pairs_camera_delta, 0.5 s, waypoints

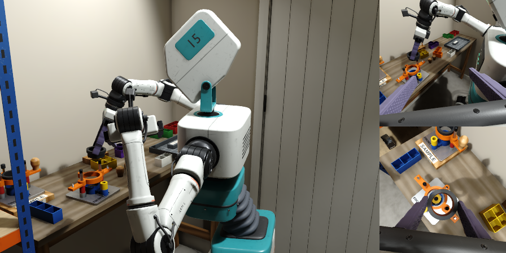R -356 81 1480, -41 90 18, -20 -28 94, 72. L -162 35 1182, -7 19 98, 97 -20 11, 128. Base. Camera 1515, 0 -96 -28

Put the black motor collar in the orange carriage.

R: position x=-19 y=+63 z=-9 rotation rx=+0.0 ry=-4.4 rz=-0.3 grip=-10 | L: position x=+0 y=+0 z=+0 rotation rx=+0.1 ry=+0.1 rz=+0.0 | base forward=+0 left=+0 turn_left=+0.0
